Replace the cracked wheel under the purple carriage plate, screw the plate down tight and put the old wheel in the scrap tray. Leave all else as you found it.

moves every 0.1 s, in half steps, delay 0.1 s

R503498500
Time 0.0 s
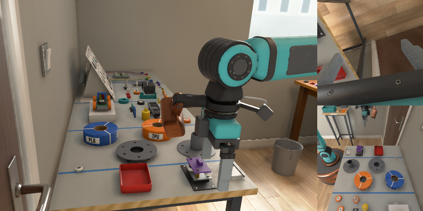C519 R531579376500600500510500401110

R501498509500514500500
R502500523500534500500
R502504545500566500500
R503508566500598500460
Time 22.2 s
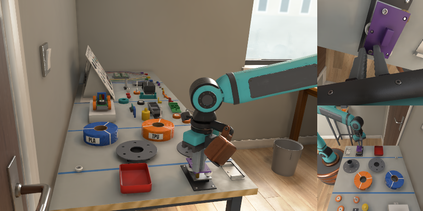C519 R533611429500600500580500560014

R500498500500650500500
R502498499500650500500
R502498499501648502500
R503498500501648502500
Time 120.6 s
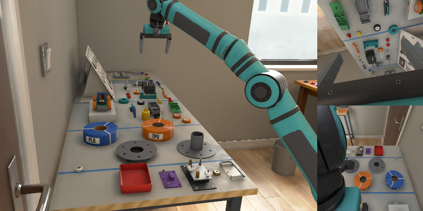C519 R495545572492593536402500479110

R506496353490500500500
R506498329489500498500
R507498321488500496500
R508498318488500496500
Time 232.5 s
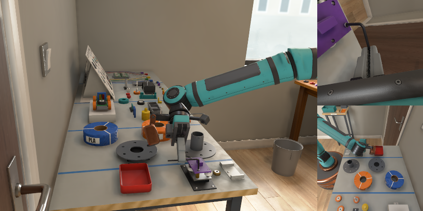C519 R520603427503553415503415447003

R503494490
R503500493500490503500
R503502498
R502504499
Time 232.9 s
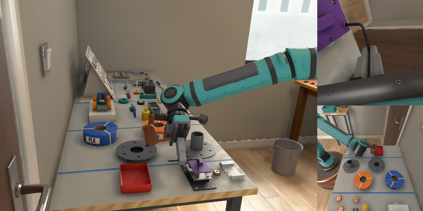C519 R521603426507554416510416447003

R502502499501502502500
R501502502500506500500
R501500504500510500500
R501500504498512501500
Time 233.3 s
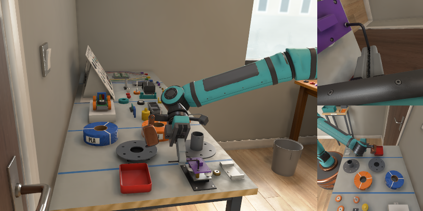C519 R521603426506554416509416447003

R501500504501512502500
R501500504501510502500
R501500502
hold
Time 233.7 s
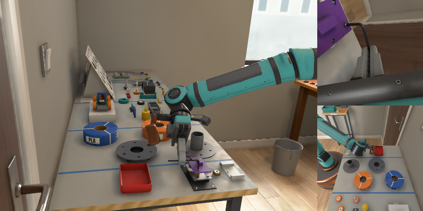C519 R520604427500553415506416447003

hold
R501500502501508502500
R500500507501518502500
R500500514501532502500
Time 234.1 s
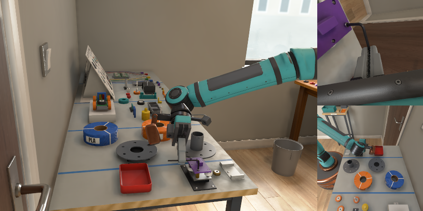C519 R520604427498553415504416447003

R501500519501544502500
R502498523501552502500
R505498524501554502500
R506498525503554500500
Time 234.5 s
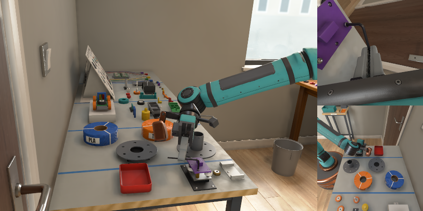C519 R520604430478553418492415448003

R509500526502554499500
R511500526502556499500
R513500525502556499500
R516500526502556499500
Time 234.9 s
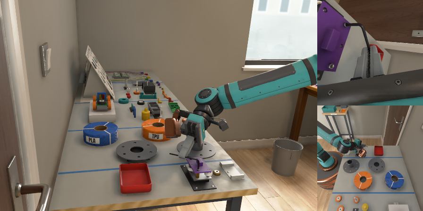C519 R521604434453553429477415452003

R519500523500554497500
R521500522500554497500
R522498521500552497500
R523498518500546497500
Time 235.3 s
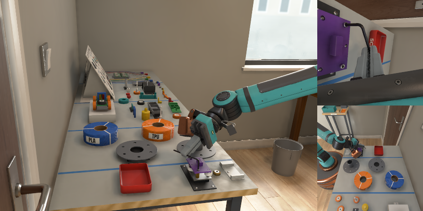C519 R522604437433552447464415462003

R520498515500536497500
hold
R512500506498510497500
hold
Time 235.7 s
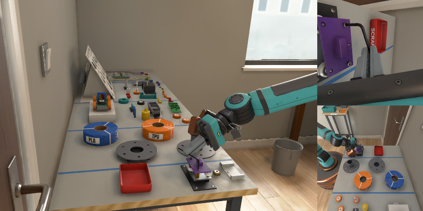C519 R524604439424553461457415469003

hold
hold
R503500498500490497500
R499500496500480497500
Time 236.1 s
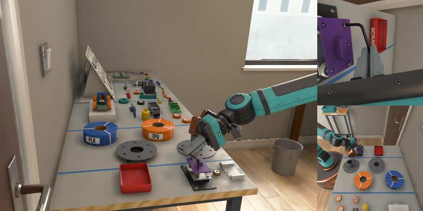C519 R525604439424553461456415470003

R497500492500472497500
R496498491499472498500
R497492492500480500500
R498484494502486499500
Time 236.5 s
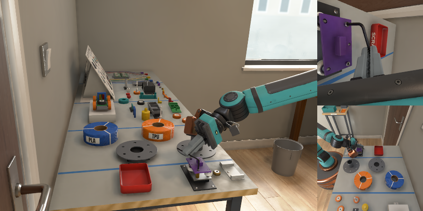C519 R524604439431553452459416465003

R497482492509488491500
R496482491516484484500
R492486486528476470500
R491486484539468462500
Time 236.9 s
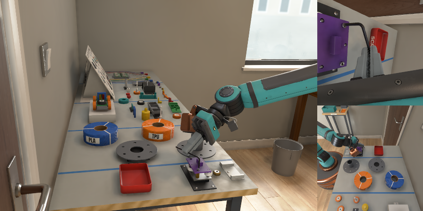C519 R523601437436558449459418459003

R496488483547460459500
R501488487551454461500
R508490487553450465500
R515492487554444469500
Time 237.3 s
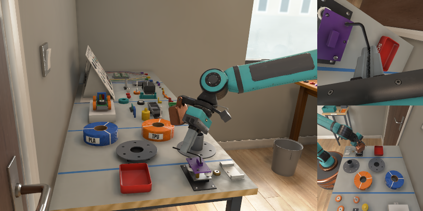C519 R522600434464583457456444430003

R527494486556432475500
R540496487556420482500
R556498489555406491500
R569502493550394498500
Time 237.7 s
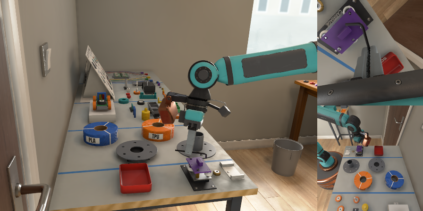C519 R525599432487596473477471407003

R586506500543384506500
R596510508540378511500
R608514517534376517500
R612520526531376522500
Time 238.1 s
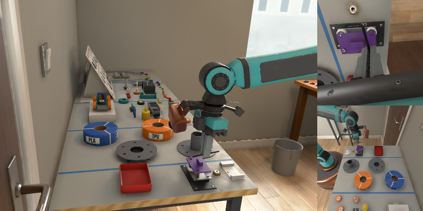C519 R538600432495600495538497407003

R610528534526380530500
R608534541524384537500
R595538543519394540500
R582542542513406542500
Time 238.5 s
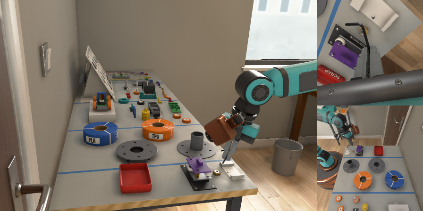C519 R557605437477597503589523460003

R564544538507418541500
R550544533503428539500
R539542527501438536500
R520542518500454527500
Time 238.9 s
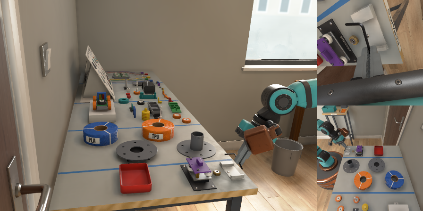C519 R568613443456589491589544504003

R503540508500470517500
R494532502
R492522499
R494510499500498503500
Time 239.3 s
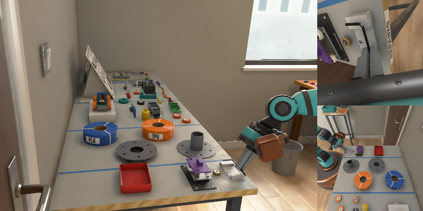C519 R569619445450585483583553519003

hold
hold
R501500502500500500500
hold
R501500502500500500510
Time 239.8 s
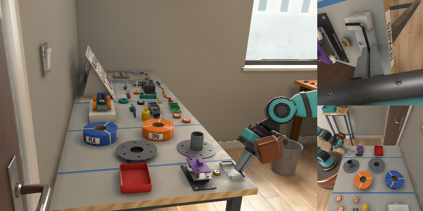C519 R568620444449584482582554519003

hold
hold
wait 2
R506490501
R512480504
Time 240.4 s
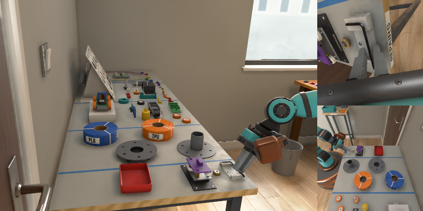C519 R568620445449584482582554519013

R513472505502508496500
R506470505503524490500
R493470505503542483500
R481472504503556476500
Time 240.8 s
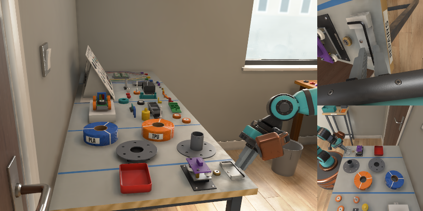C519 R570617445450585485584552516013

R473474504502566472500
R467476502500574468527
R457480499496588463500
R449484494490602458500
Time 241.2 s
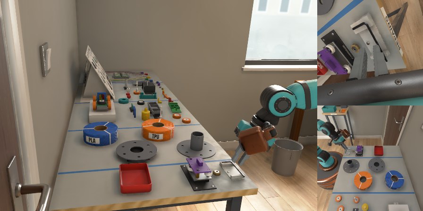C519 R566613446461592501591539486013

R440490491483612456500
R437498488477614457500
R446504487476600466500
R459508487478580476500
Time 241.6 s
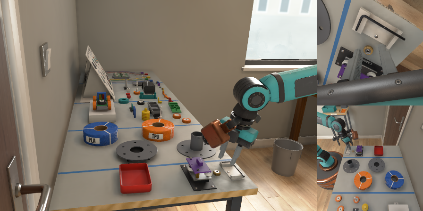C519 R557611445487599508574515434040

R479506491485550486500
hold
hold
R502498499
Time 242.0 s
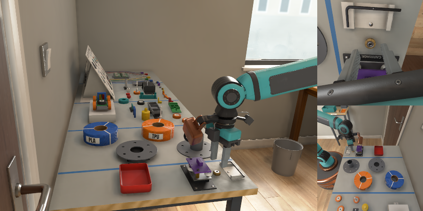C519 R551613443500600500546500411040

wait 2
R500506500
R500520500
R501536502
R501548502
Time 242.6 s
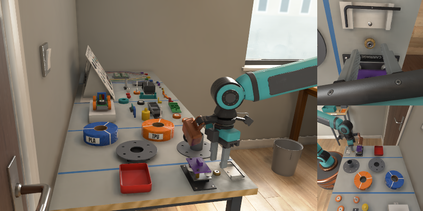C519 R551613443500600500546500411040

R501546502
R503536500
R502522499
hold
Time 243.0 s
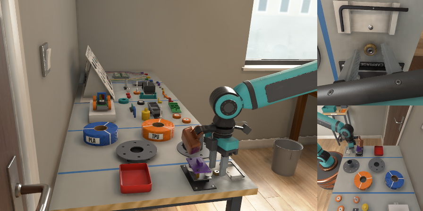C519 R551621443500600500546500411040

hold
hold
R501498502500500500477
hold
